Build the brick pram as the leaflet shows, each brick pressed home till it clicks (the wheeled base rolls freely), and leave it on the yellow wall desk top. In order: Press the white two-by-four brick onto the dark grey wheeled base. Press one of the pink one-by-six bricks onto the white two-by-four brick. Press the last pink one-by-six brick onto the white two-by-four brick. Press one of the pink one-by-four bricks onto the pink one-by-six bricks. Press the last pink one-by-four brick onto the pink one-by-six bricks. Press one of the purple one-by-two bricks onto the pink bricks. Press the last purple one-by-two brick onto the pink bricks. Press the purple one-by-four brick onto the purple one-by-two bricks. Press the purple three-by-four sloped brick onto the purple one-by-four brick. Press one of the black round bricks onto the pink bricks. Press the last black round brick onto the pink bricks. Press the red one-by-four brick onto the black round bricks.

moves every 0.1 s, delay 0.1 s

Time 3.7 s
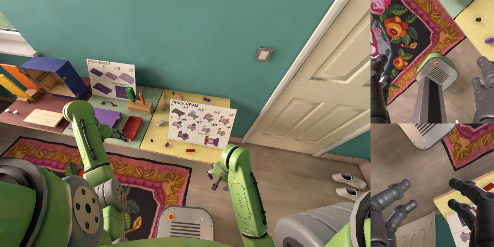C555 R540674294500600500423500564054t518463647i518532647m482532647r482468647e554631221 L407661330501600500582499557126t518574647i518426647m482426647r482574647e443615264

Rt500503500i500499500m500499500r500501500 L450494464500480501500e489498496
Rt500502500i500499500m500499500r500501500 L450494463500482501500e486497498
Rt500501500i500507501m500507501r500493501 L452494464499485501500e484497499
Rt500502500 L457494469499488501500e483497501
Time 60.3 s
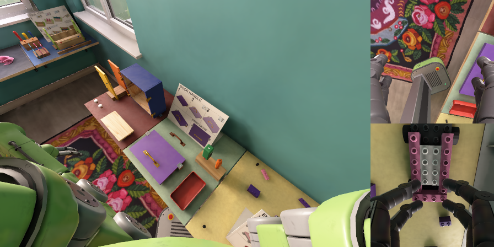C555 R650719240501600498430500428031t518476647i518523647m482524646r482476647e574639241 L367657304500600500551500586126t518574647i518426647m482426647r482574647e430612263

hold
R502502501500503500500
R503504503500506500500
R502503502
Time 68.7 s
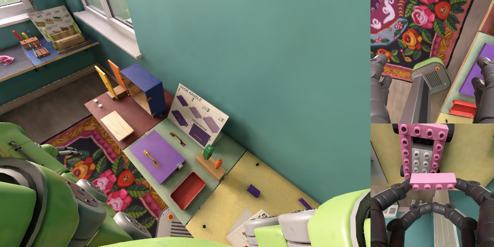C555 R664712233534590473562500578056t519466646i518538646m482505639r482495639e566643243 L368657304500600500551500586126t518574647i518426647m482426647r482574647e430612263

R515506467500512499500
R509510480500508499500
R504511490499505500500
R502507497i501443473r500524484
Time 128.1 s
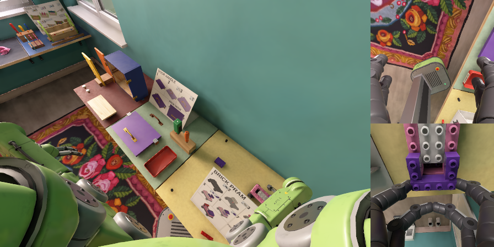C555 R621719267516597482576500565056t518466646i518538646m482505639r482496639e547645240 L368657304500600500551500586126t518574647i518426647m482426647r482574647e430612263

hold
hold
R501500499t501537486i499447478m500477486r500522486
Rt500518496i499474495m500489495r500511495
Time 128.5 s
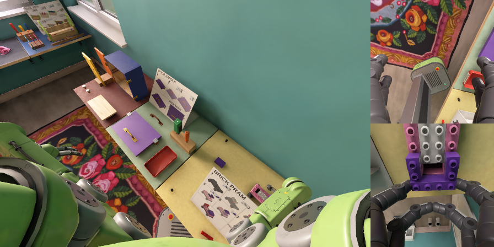C555 R622720268516597482576500565056t518466646i518538646m482505639r482496639e547645240 L368657304500600500551500586126t518574647i518426647m482426647r482574647e431612263

Rt499500500i500500501m500499500r500501500
Rt499499500i500501500m500501500r500499500
Rt500499500i500501500r500499500
R500499499t500499500i500501500m500501500r500499500
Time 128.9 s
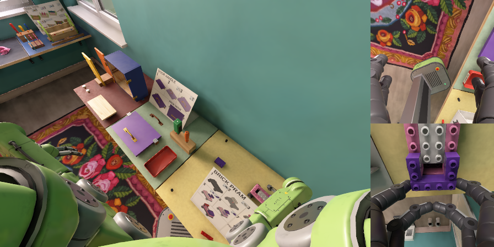C555 R622719267516597482576500565061t517464647i518541647m482507641r482494640e547645240 L368657304500600500551500586126t518574647i518426647m482426647r482574647e430612263

R500496500t500497500i500503500m500503500r500497500
R500492500t501500500i500499500m500511506r500489506
R500486499t501516497i500477496m500497500r500502500
R499482499501500501500t501531491i500457487m500477488r500522488
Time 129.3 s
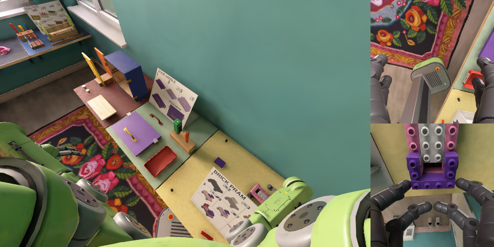C555 R621718268516597482576500565064t518462647i518543647m482511642r482489642e547644239 L368657304500600500551500586126t518574647i518426647m482426647r482574647e430612263

R496488505505500505500t500533488i500454482m500463477r500537477
R492497510510500509500t500524490i500467484m500476485r500523485
R492502512512500510500t500485508i500519510m500519507r500481507
R493502511511500510500m500519506
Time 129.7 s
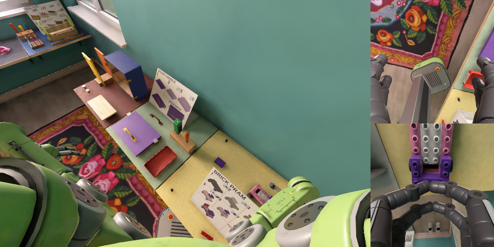C555 R620713270510599489576500565000t519492638i518503636m482505640r482495640e547644240 L368657304500600500551500586126t518574647i518426647m482426647r482574647e431612263

R494502508508500508500
R496501505506500505500
hold
hold
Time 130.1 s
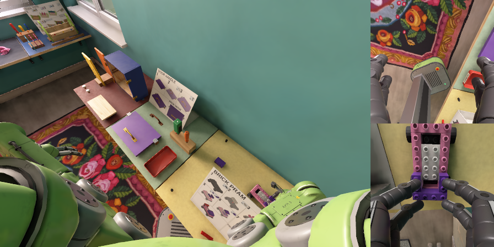C555 R616714274499600501576500565031t519476647i518523646m482523646r482477647e548644240 L368657304500600500551500586126t518574647i518426647m482426647r482574647e430612263

hold
hold
R499500498500503500500
R498501497500505500500
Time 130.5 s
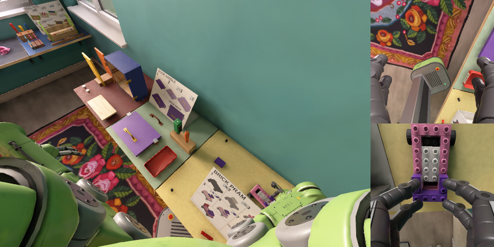C555 R616714274498600502576500565032t519476647i518524647m482524646r482477647e548644240 L368657304500600500551500586126t518574647i518426647m482426647r482574647e430612263

R499501497
hold
R500502499
R500504499
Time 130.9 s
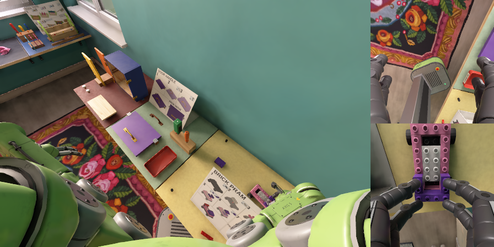C555 R616715273499600502578500562032t519476647i518524647m482524646r482477647e547644240 L368657304500600500551500586126t518574647i518426647m482426647r482574647e430612263

R500504499
R501503499
R500503499
R500504499
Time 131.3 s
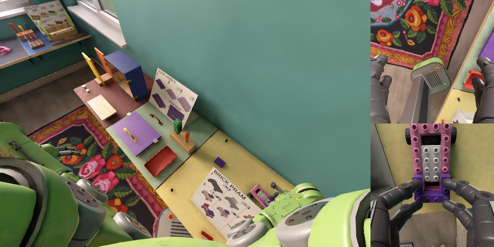C555 R616716273499600502578500562032t519476647i518524647m482524646r482476647e548644240 L368657304500600500551500586126t518574647i518426647m482426647r482574647e431612263

R499506499m500501501
R499507499500500501500
R498508499
R498508499
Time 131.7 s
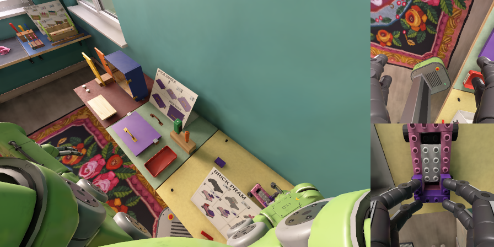C555 R616716274499600502579500562031t519476647i518524646m482523646r482476646e548644241 L368657304500600500551500586126t518574647i518426647m482426647r482574647e431612264

R498508499
Rr500499501
Rm500501501
hold
R499506498
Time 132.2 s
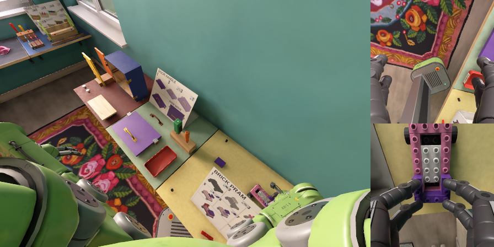C555 R616717274499600502579500562032t519476647i518524646m482524646r482477646e548644241 L368657304500600500551500586126t518574647i518426647m482426647r482574647e431612264

R499503499
R500499499r500498501
R500493499501500501500m500501501
R500486501501499501500t500497500i500503500m500504501r500496500
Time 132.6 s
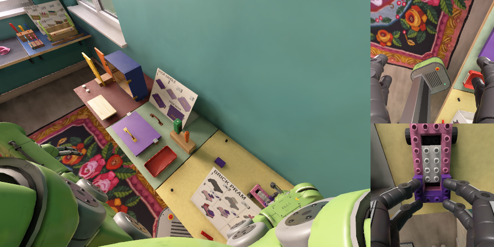C555 R616716273498600502578500562032t519476647i518524647m482524647r482476647e548644240 L368657304500600500551500586126t518574647i518426647m482426647r482574647e430612263

R496484509500492500500t500492500i500509500m500508500r500492500
R491488520500483500500t500487500i500514500m500513500r500487500
R484499532500477500500t500484500i500517500m500516499r500484500
R480507541500474500500t500486500i500514500m500514499r500486500
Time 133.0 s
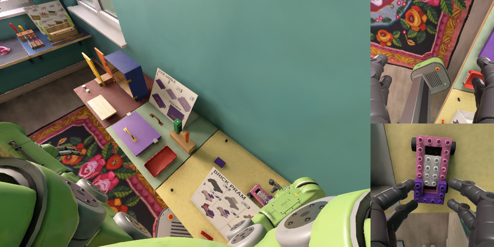C555 R613711279498600502568500573053t519465647i518534647m482534647r482466647e548644240 L368657304500600500551500586126t518574647i518426647m482426647r482574647e430612264

R477512545500473500500
R476512545500473500500
R473510543501473500500i500502500
R470507541501472500500
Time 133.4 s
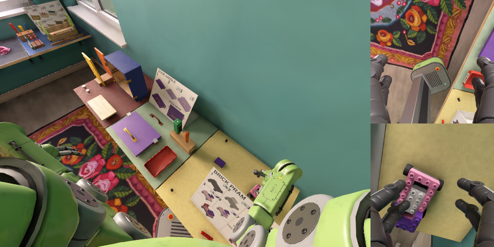C555 R604715297498600499535501594075t519454647i518545647m482545646r482455647e551644242 L368657304500600500551500586126t518574647i518426647m482426647r482574647e430612263

R468505540501471500500
R466505538501471500500
R464504536501471501500
R463504534501471501500
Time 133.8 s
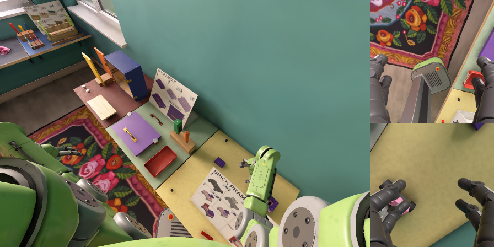C555 R590718314499600499495501600075t519454647i518546647m482546646r482455647e554644247 L368657304500600500551500586126t518574647i518426647m482426647r482574647e430612263

R461503534501471501500
R460503533501471500500
R461503531501473500500
R463504528501476501500
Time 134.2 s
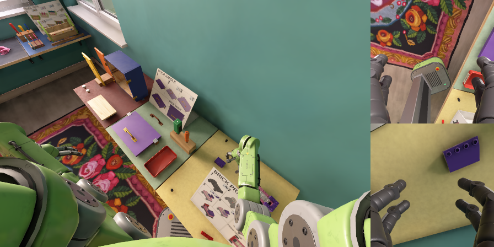C555 R574719328500600499455501589076t519454647i518546647m482546646r482455647e554643255 L368657304500600500551500586126t518574647i518426647m482426647r482574647e430612263

R469506524501479501500
R477507518501482501500
R486508511501487501500
R493508505501492501500
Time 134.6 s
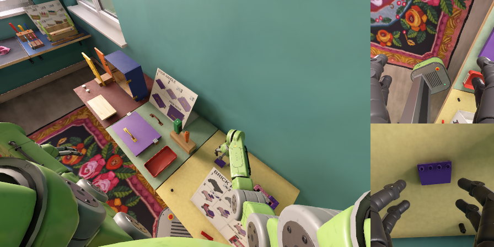C555 R562722338500600499431501573076t519454647i518546647m482546646r482455647e553642263 L368657304500600500551500586126t518574647i518426647m482426647r482574647e431612263

R498505501501496500500
hold
hold
hold
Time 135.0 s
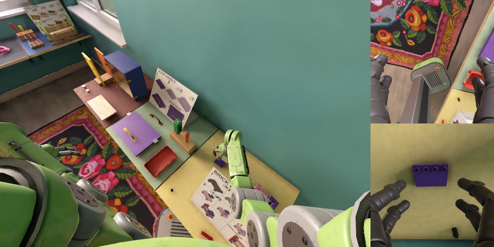C555 R561724339500600499427501569076t519454647i518546647m482546646r482455647e553642265 L368657304500600500551500586126t518574647i518426647m482426647r482574647e431612263

R502506500
R504513501
R504517501
R504518501501500501500
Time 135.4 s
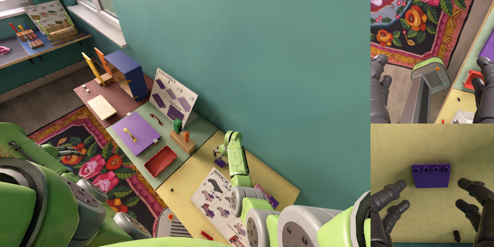C555 R562727339500600499428501569076t519454647i518546647m482546646r482455647e553642266 L368657304500600500551500586126t518574647i518426647m482426647r482574647e431612263

R503517500
R501514499t500503500i500498500m500497500r500502500
R501508499t500508500i500492500m500491500r500508500
R500505498t500512500i500488500m500488500r500511500
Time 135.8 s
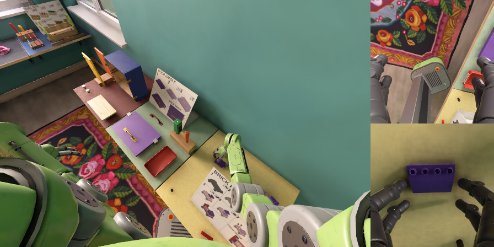C555 R562734339499600500428500569073t519456647i518545647m482544646r482456647e554641269 L368657304500600500551500586126t518574647i518426647m482426647r482574647e430612263

Rt500512500i500488500m500488500r500512500
Rt500504500i500497500m500488500r500512500
Rt500498499i500500499m500488500r500512499
Rm500489500r500513499
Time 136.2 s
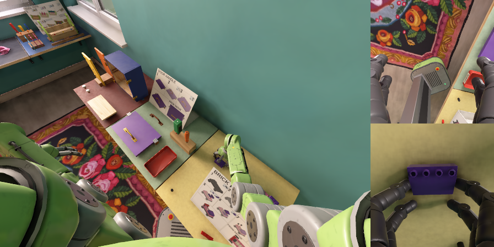C555 R563735339499600500428500569060t519463647i518539647m482529646r482469647e554641269 L368657304500600500551500586126t518574647i518426647m482426647r482574647e431612263

Rt500516497i500479496m500484495r500517495
R501500500t500531492i500459487m500469485r500532485
Rt500541485i500447476m500460475r500540475
R501499499t500539485i500447476m500473483r500528483
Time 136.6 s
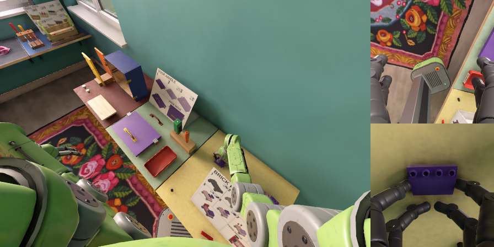C555 R563735339499600500428500569057t519465646i518538646m482505639r482494639e554641269 L368657304500600500551500586126t518574647i518426647m482426647r482574647e431612263

R500496498t500542483i500444473m500476485r500524485
R500492499t500541483
R500485500
R502479498500501500500
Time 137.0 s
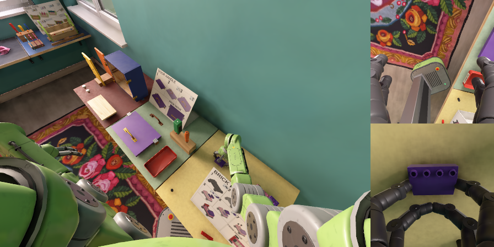C555 R562733339499600500428499569056t519466646i518538646m482505639r482495639e554641268 L368657304500600500551500586126t518574647i518426647m482426647r482574647e431612263

R510476493500509500500
R520477486500518500500
R532482476500524500500
R542487469499527500500
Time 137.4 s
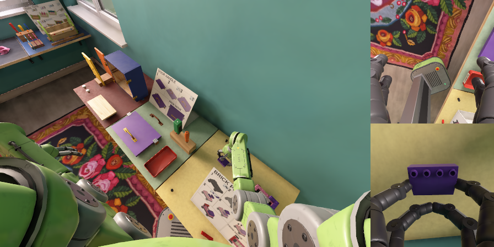C555 R568723336500600501440499580056t519466646i518538646m482505639r482495639e554642263 L368657304500600500551500586126t518574647i518426647m482426647r482574647e431612263

R546491465499529500500
R546493464499530500500
R543493462499530499500
R541492461499530499500
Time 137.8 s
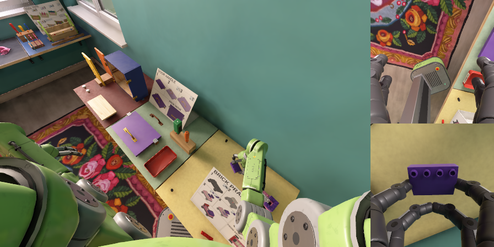C555 R586720322499600501477499597056t519466646i518538646m482505639r482495639e555644253 L368657304500600500551500586126t518574647i518426647m482426647r482574647e430612263

R538492458500530499500
R536493456500529500500
R533493453499529500500
R532491451499529499500
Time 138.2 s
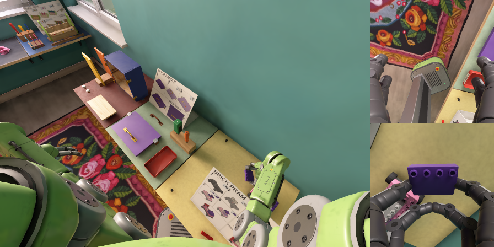C555 R601716305499600502518499598056t519466646i518538646m482505639r482495639e553644245 L368657304500600500551500586126t518574647i518426647m482426647r482574647e430612263

R529490450499527499500
R527490449499526500500
R525491451499525500500
R523493454499524500500
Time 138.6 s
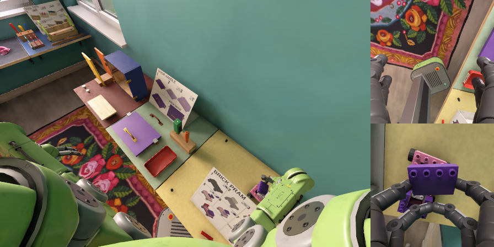C555 R612712284500600502554499584056t519466646i518538646m482505639r482495639e549644241 L368657304500600500551500586126t518574647i518426647m482426647r482574647e430612263

R518499462498521500500
R514505471498518499500
R509509482499513499500
R504510491499509500500
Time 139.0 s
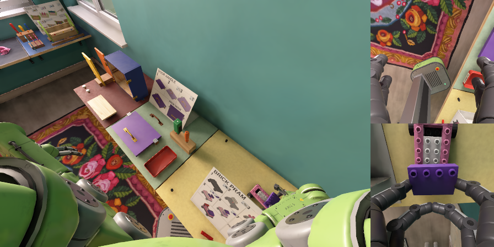C555 R619712270500600501575499566056t519466646i518538646m482505639r482495639e548644241 L368657304500600500551500586126t518574647i518426647m482426647r482574647e430612263

R501507497
hold
R500500499
R500500499
hold
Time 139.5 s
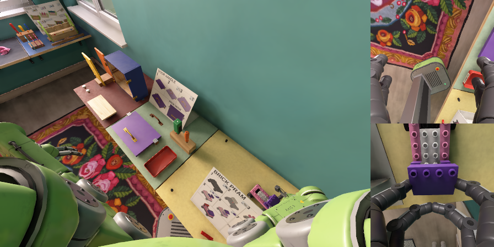C555 R619715269500600500579500562056t519466646i518538646m482505639r482495639e548644241 L368657304500600500551500586126t518574647i518426647m482426647r482574647e430612263

R499502499
R498504498501500500500
R499504498
R500503498
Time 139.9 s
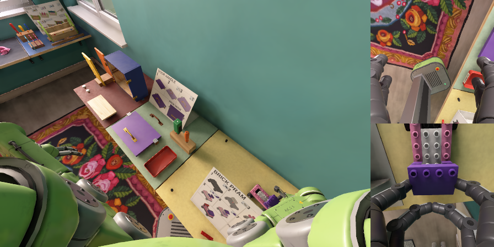C555 R619716269500600501579500562056t519466646i518538646m482505639r482495639e548644241 L368657304500600500551500586126t518574647i518426647m482426647r482574647e430612263

R500502499
hold
R500501499
R500501499
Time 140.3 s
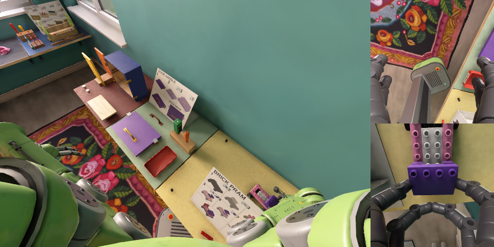C555 R619716269500600501579500562056t519466646i518538646m482505639r482495639e548644241 L368657304500600500551500586126t518574647i518426647m482426647r482574647e430612263

R500502499
R500503500
R500504500
R500505499499500500500
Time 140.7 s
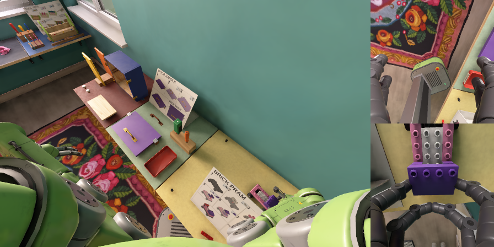C555 R619717269500600501579499562056t519466646i518538646m482505639r482495639e548644241 L368657304500600500551500586126t518574647i518426647m482426647r482574647e431612263

R499507499
R499508499
R498509499i501444475
R498510498
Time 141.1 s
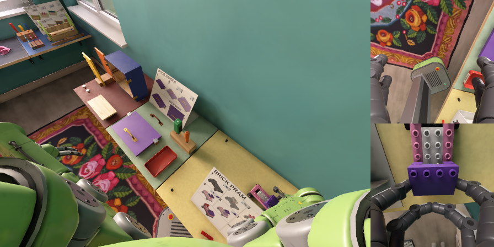C555 R619717269500600501579499562056t519466646i518538646m482505639r482495639e549644241 L368657304500600500551500586126t518574647i518426647m482426647r482574647e431612264

R498512498498500501500
R498513498
hold
R498510498498500500500
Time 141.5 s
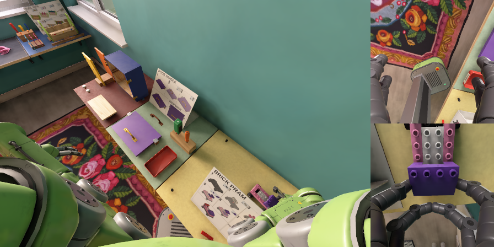C555 R619718269500600501578500562056t519466646i518539646m482505639r482495639e549644241 L368657304500600500551500586126t518574647i518426647m482426647r482574647e431612264

hold
hold
R500504499499500501500t500531489i500454484m500481489r500519489
R501500499500500501500t500511498i500483498m500493497r500507497
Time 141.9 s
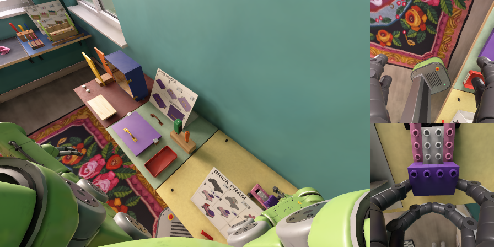C555 R619718269500600500578500562056t519467646i518539646m482505639r482495639e549644241 L368657304500600500551500586126t518574647i518426647m482426647r482574647e431612264

R502499499t500499500i500500501m500500501r500500501
Rt500499500i500501500m500501500r500499500
Rt500499500i500501500m500501499r500499499
Rt500499500i500502500m500501499r500499499
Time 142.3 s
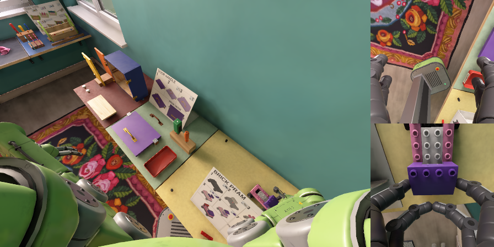C555 R619718268499600501578500562061t519463646i518541646m482507640r482493640e548644241 L368657304500600500551500586126t518574647i518426647m482426647r482574647e430612263

R500496500t500496500i500505500m500508502r500492502
R500492500t500489500i500511500m500524505r500476505
R501486500m500531506r500469506
R500481501500499500500t500505501i500495500m500506505r500494505
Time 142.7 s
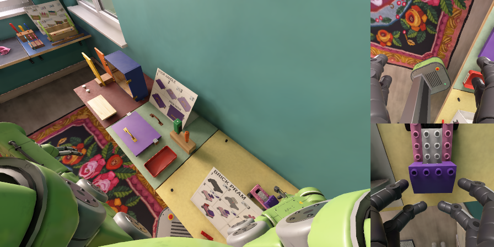C555 R619715269500600500578500562076t519455646i518548647m482521643r482478643e548644241 L368657304500600500551500586126t518574647i518426647m482426647r482574647e430612263

R499479510500493500500t499513500i500488500m500498502r500502502
R497482522499486499500t499512500i500488500m500490500r500510500
R496490536498481497500t500512500i500488500m500495500r500505500
R494498546496478496500t500512500i500488500r500504500
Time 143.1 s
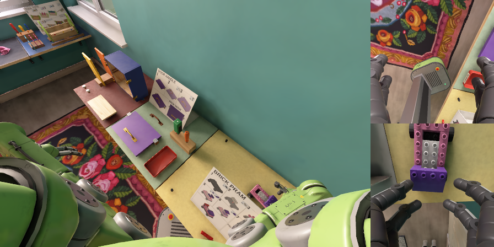C555 R618707275501600499570499572056t518466646i518538647m482524646r482475646e549643241 L368657304500600500551500586126t518574647i518426647m482426647r482574647e430612264

R492502550495477494500t500510500i500488500r500502500
R490503550495476491500t500505500i500489500
R487502547496475489500t500503499i500495499m500494498r500506498
R484500544497475488500t500509497i500489496m500486495r500514495
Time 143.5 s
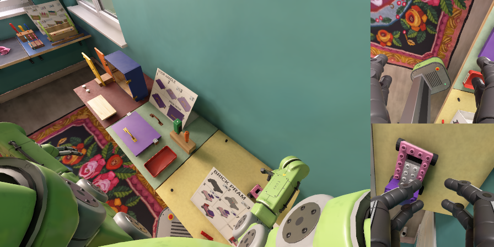C555 R615708295513599493542500591031t518478646i518525647m482522647r482478646e553643244 L368657304500600500551500586126t518574647i518426647m482426647r482574647e430612263

R482497538498477490500t500501500i500499500m500499500r500501500
R483497532499481492500t500497501i500500501m500506502r500494502
R486497523500486494500
R489497516500490497500t500498501
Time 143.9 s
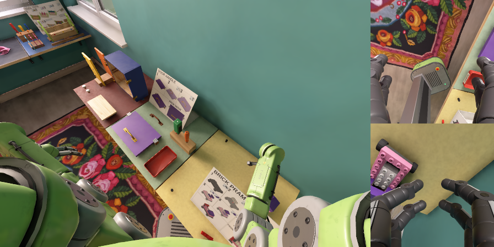C555 R609707311528596496513500599026t518479646i518522646m482519646r482481646e553644246 L368657304500600500551500586126t518574647i518426647m482426647r482574647e431612263

R494498507501494499500
R498499502
hold
R501500499500500500500
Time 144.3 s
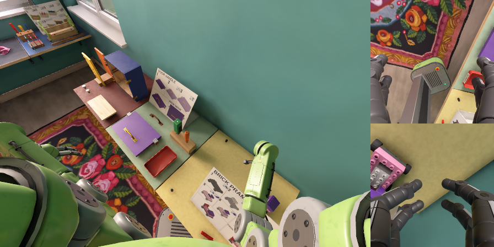C555 R606706314531595498506500600028t518478647i518522646m482522647r482478646e553644246 L368657304500600500551500586126t518574647i518426647m482426647r482574647e430612263

hold
R500500499 B501501500
B506507499
B515519499
B525531498
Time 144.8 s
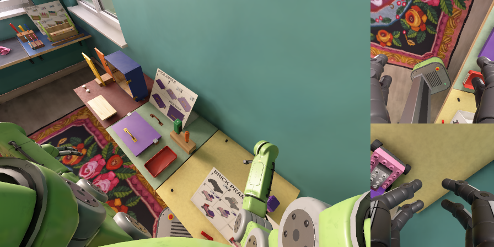C555 R606707315530595498506500600028t518478647i518522646m482522647r482478646e552644247 L367656304500600500551500586126t518574647i518426647m482426647r482574647e430612264

B531538498
B532538497
B527532498
B517521499
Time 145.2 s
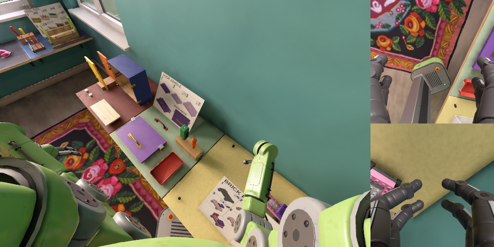C555 R606706314531595498506500600028t518478647i518522646m482522647r482478646e553644246 L367657304500600500551500586126t518574647i518426647m482426647r482574647e430612263

hold
hold
hold
hold
